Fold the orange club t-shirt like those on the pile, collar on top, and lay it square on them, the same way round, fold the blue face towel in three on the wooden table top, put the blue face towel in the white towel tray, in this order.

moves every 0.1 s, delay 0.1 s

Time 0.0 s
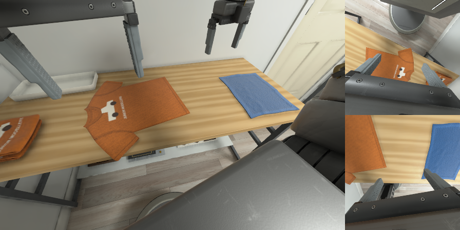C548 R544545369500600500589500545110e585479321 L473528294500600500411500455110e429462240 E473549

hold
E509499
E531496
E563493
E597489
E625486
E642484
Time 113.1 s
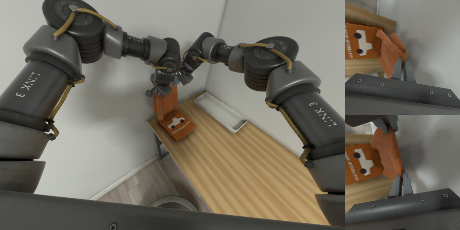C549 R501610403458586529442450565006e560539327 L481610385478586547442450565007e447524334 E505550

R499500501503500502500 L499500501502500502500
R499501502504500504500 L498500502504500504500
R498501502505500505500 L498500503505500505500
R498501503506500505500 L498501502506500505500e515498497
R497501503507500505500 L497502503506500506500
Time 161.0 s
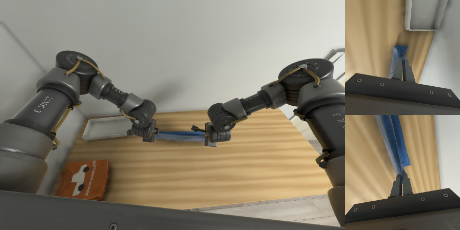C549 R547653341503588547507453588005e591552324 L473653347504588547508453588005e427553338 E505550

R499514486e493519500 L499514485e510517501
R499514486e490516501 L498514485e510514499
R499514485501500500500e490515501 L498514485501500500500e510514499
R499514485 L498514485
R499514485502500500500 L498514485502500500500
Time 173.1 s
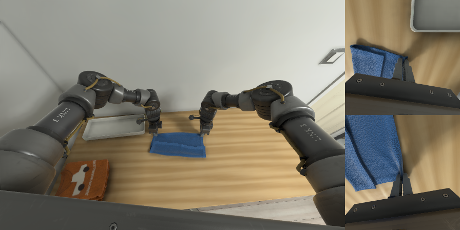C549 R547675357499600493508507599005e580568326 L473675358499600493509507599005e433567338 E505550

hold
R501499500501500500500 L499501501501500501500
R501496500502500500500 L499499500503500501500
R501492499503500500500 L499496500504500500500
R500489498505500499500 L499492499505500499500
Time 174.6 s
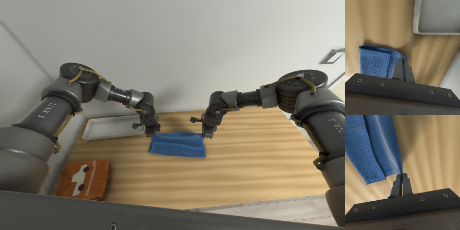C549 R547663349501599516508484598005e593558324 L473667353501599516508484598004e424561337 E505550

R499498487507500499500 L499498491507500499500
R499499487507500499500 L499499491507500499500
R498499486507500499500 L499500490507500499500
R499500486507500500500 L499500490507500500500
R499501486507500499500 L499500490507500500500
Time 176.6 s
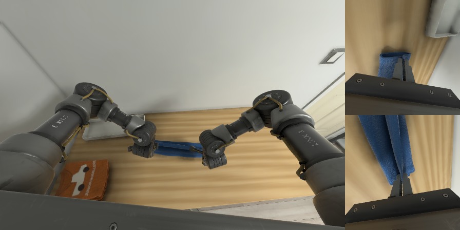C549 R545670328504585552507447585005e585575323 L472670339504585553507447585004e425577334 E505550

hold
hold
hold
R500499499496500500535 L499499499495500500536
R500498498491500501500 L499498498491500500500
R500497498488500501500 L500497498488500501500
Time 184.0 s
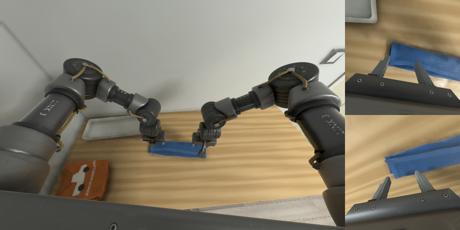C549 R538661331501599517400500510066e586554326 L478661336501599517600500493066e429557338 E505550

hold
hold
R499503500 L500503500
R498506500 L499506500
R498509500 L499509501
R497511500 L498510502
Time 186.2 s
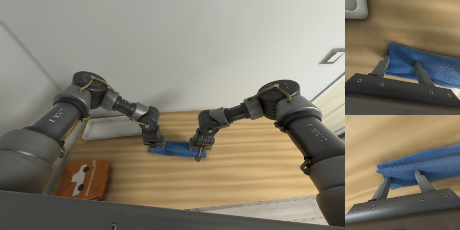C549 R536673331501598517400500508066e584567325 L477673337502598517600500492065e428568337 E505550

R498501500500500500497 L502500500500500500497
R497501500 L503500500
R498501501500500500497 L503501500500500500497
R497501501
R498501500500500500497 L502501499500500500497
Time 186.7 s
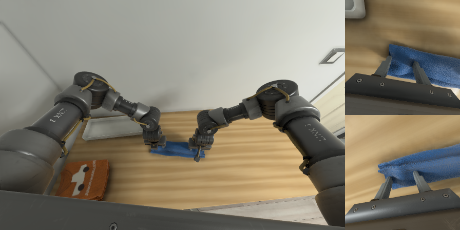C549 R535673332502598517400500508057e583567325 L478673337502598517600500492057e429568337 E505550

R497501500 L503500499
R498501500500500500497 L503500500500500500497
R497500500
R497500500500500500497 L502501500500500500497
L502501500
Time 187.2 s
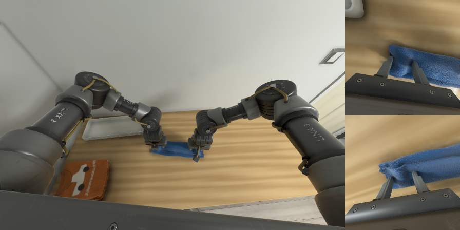C549 R534673332502598517400500508048e582567325 L479673336502598517600500492048e430568337 E505550

R497501500500500501497 L502501500500500500497
R497501500 L503500500
R497501500500500500497 L503501500500500500497
R497501501
R497501501500500500497 L502501500500500500497
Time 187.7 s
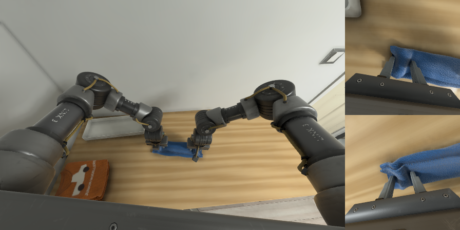C549 R533673332502598517400500508042e581567325 L481673336502598517600500491042e431568337 E505550

R497501500
R497501500500500501497 L502501500500500500497
R497501500 L503501500
R497500501500500500497 L502501500500500500497
hold
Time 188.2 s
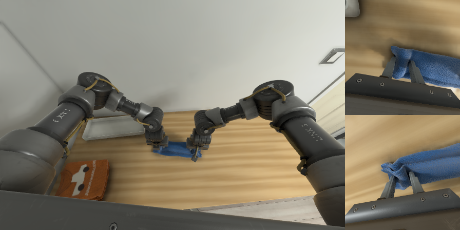C549 R532673332501598517400500508034e581568325 L482673336502598518600500492034e432568337 E505550

R498501501500500500497 L500501499500500500497
R499501500
R500501500500500500497 L500501500500500501497
L500501500
R500501500500500500497 L500501500500500500497
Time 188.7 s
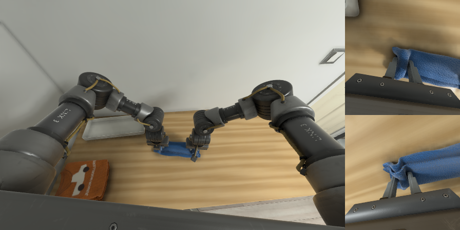C549 R532673332502598517400500508029e580568325 L482673336501598518600500492028e433568337 E505550

R499501500500500500495 L500501500500500500495
R499501501500500500495 L500501500499500500495
R499501501 L501501500
R499501501500500500495 L501501500500500500495
R498501501
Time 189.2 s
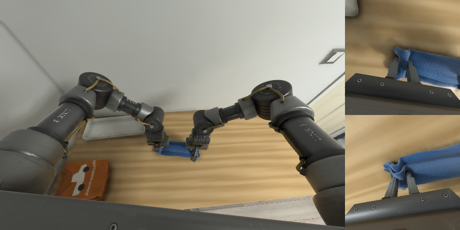C549 R532673332502598517400500508020e580568325 L482673336502599517600500492019e433568337 E505550

R498501500500500500495 L501501499500500501495
hold
R499501500500500500495
hold
R499501501500500500495 L500501500500500500495
hold
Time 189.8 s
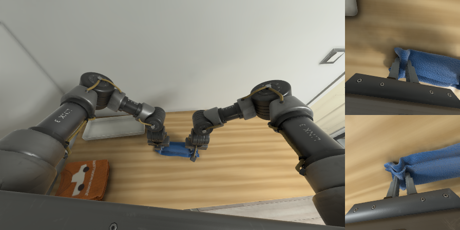C549 R531673332502598517400500508016e579568325 L483673336501598517600500492016e434569337 E505550

L499501500500500500505
R500501500
hold
R500498501 L500498501
R500494502 L500494502
R500489503 L500489503e501488502
R500485504 L499485504501500500500
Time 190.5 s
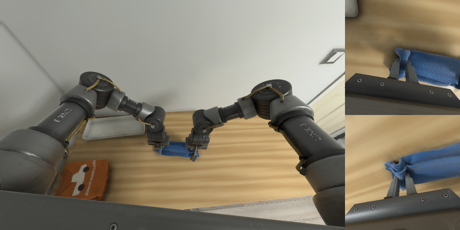C549 R531672332502598517400500508016e579567325 L483672336501598517600500492015e434568337 E505550

R500482506501500500505 L500482506
R501481507 L500482507501500500500
R501482508501500500500 L500482508
R501483509 L500483508501500500500
R501484509501500500500 L501483510
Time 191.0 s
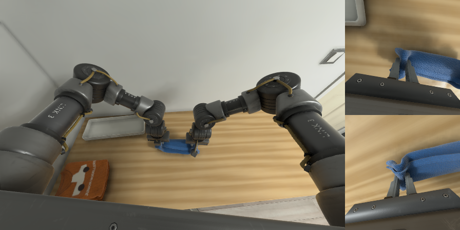C549 R531664335502598519400500508016e581561326 L483664339502598519600500492015e433561338 E505550

R501484510 L501485510501500500500
R501484511502500500500 L501484511
R501484512 L501485512501500500500
R502485513 L501485513502500500500
R502486514501500499500 L501486514
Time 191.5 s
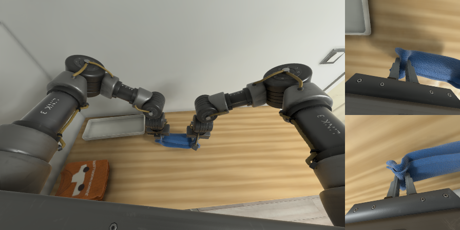C549 R532656340501598521400500508016e582554326 L483656345502598520600500492015e432554338 E505550

R502487515e498486500 L501486515
R501486517502501500500 L501486517501500500500e499488500
R501487517 L501487517e502486500
R502487517501500500500 L501487518502500500500e502488500
R502490517501500500500 L501490517
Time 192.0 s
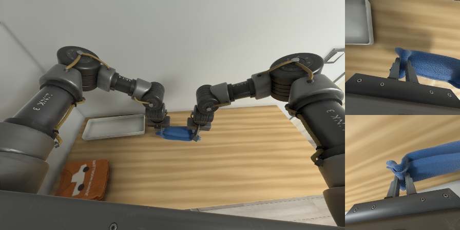C549 R532649348502597523400500509016e582548326 L484649352502598522600500492015e431548338 E505550

R502491516 L501491516
R501493513501500500500 L501493513501500500500
R500495509 L501495510
R500497506 L501497505
hold
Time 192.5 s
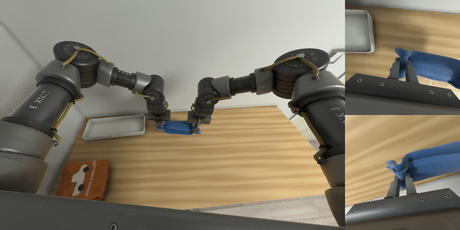C549 R533645355502597524400500508016e582545326 L485645359502597524600500492015e432546338 E505550

hold
hold
B500500501
B500500508
B500500521
L498500500 B500500536
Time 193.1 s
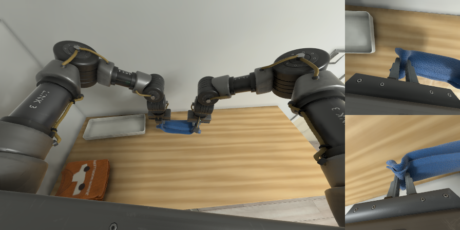C549 R533645356501597524400499508016e583545326 L485645360502597524600500492015e432546339 E505550

B500500549
R497499500 B500500560
L498500499 B500500568
B500500574
R499500499500499499505 B500500576
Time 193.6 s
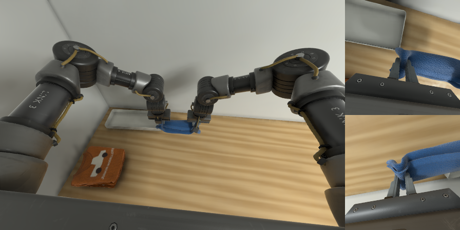C549 R533645356502597524400500508015e585545324 L484645360502597524600500492015e434546340 E505550

L499499500 B500500577
R500500500 L499500500500499500505 B500500575
B500500568
R501499500501500500505 B500500560
B500500549
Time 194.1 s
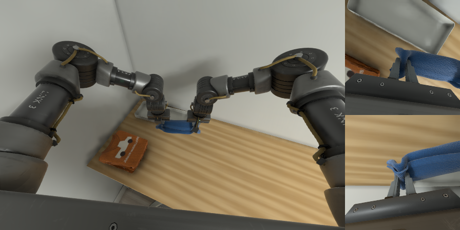C549 R533645356502597524400501508014e584545324 L484645360502597524600500492015e434546340 E505550

R502500499 L502499499 B500500537
R502500499 B500500523
L502499500
R502500500
L502500500
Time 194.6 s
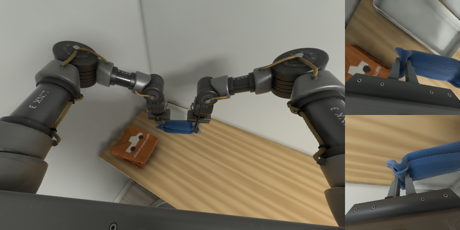C549 R533645356503597524400501508014e582545326 L485645360502597524600500492015e432546338 E505550

R501500499 L501500500
L500500500500500500500
hold
hold
hold
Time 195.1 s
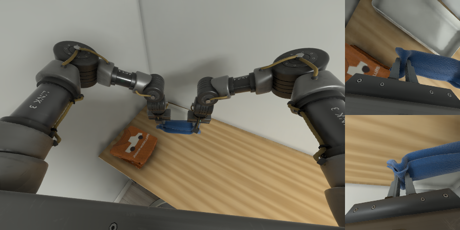C549 R533645356502597524400500508014e582545326 L485645360502597524600500492015e432546338 E505550

R497500501500501500500 L498500504500501500500
R493500503501502500500 L495500509501502500500
R489500505501503500500 L491500515501503500500
R487500507501504499500 L489500518501505499500
R486500509502506499500 L489500521502506499500
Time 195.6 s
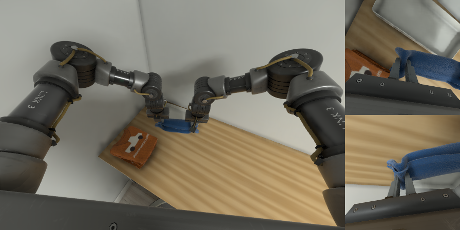C549 R530645357503597525401500511014e579546327 L482645364503597525599500489015e430546338 E505550

R486501510502506499500 L489501522502506499500
R487501510502506500500 L490502523502506500500
R488501511502506500500 L492502523502506500500
R489502511502507500500 L493501522502506500500
R491502511502507499500 L494501522502507499500
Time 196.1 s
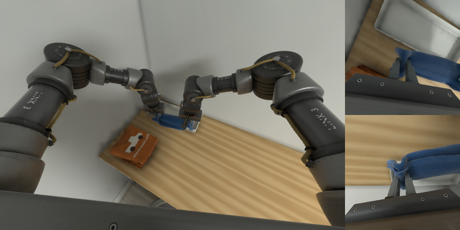C549 R523645362507596528402500522014e570548328 L478646375506596527598500478015e425547338 E505550

R492503511502507499500 L494502521502507499500
R493502512502507500500 L495503521502507499500
R496503513502507500500 L497503520502506500500
R497503513502506500500 L499503520502506500500
R498504512502506499500 L501503520502507499500
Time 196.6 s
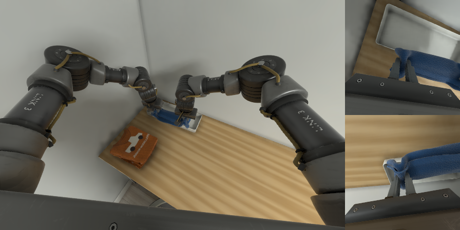C549 R520647368511595529406500533014e562550328 L475647386510595529595500468015e423548338 E505550

R499503512502507499500 L501504519502507499500
R500504512502507499500 L501504519502506499500
R502504513502506500500 L503504519502506500500
R503505513502504500500 L504505518502504500500
R505506513 L506506518502503500500
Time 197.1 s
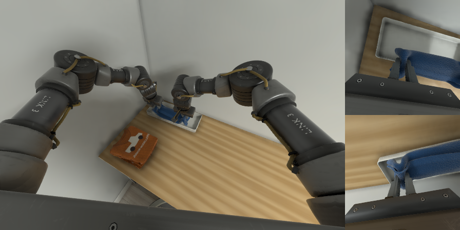C549 R520649375515594531409500542013e557554327 L476649396514594530591500458015e427552338 E505550

R505508514502501499500 L506508518503501499500
R506510515502501499500 L507509517
R507512517502500499500 L507512516502500499500
R509513518502500499500 L508512517502500499500
R510512517e497517498 L509513515502500499500
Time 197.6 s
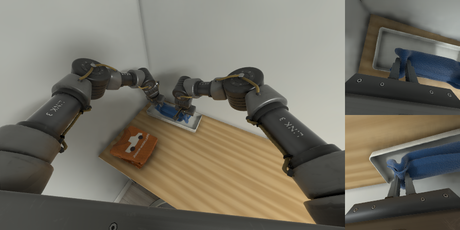C549 R523654382516593533410500543013e554558327 L479654404516593533590500457015e434558338 E505550

R510511514502501499500 L509511513
R508509510 L507508509502500500500
R505506507 L505505507
R502502504 L502503503
hold
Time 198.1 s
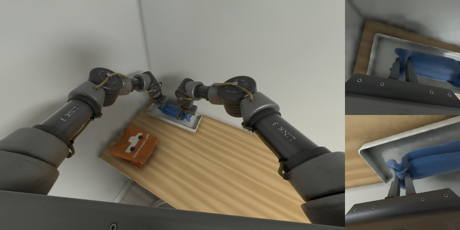C549 R526659388517592535410500544013e552565326 L483659409517592535590500457015e442565337 E505550

R500500500 L500500500500501500500
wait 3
R499502499 L498502500
R498505499 L497504499
R496508499 L495508499
R495510500 L495510499
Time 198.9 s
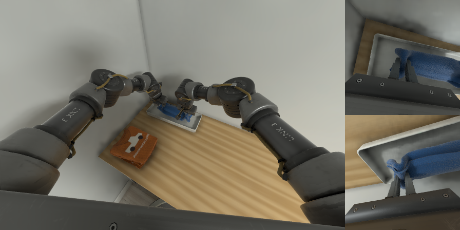C549 R526660388517592535410500544013e551566325 L482660410517592535590500456015e443566337 E505550

R495513500 L495513500
R496514500e493516495 L496514500
R498514499 L498514500
R500514500 L499514499
R500513500 L500513500
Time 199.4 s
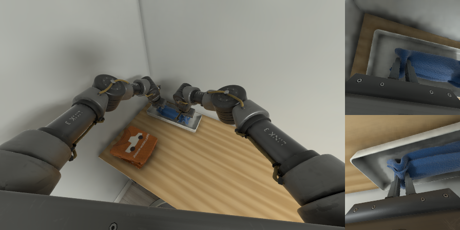C549 R524666388517592535410500544013e548572323 L480666409517592535590500456015e444571336 E505550

R500511500 L500511500
R500509499 L500509500
R500507500e499510496 L500506500
R500503500500500500505
hold
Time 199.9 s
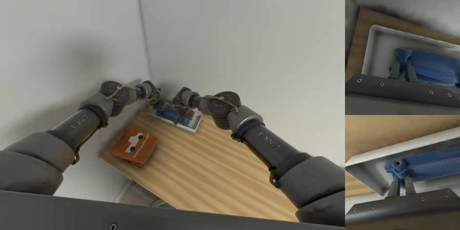C549 R524671388517592535410500544013e545577322 L480671409517592535590500456015e446576335 E505550

hold
R500501500
hold
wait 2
R506501497500500500540 L495501503500500500540
R511501494500500500540 L489501506500500500540
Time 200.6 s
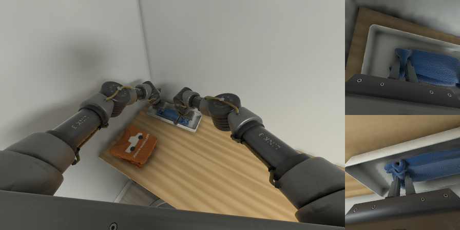C549 R524671388517592535410500544013e545578322 L480671410517592535590500456015e446576335 E505550

R516500493500500500540 L485500507500500500540
R515501493500500500540 L486499507500500500531
R510500496500501500536 L491500504
hold
R500500500500500500500
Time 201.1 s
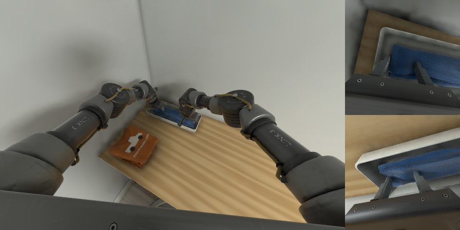C549 R529671386517592535410500544065e555576324 L474671412517592535590500456065e445577334 E505550

hold
hold
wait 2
R499495499 L500495500
R499489499 L500489499
R499482498 L499482498
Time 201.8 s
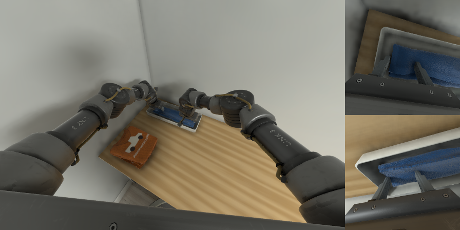C549 R529671385517592535410500544066e555576324 L475671412517592535590500456065e445577334 E505550

R499478497 L500478496
R498475495 L499475495
R498475495 L499475493
R499477493499499500500 L499476492499499500500
R500478492498498500500 L500478491498498500500
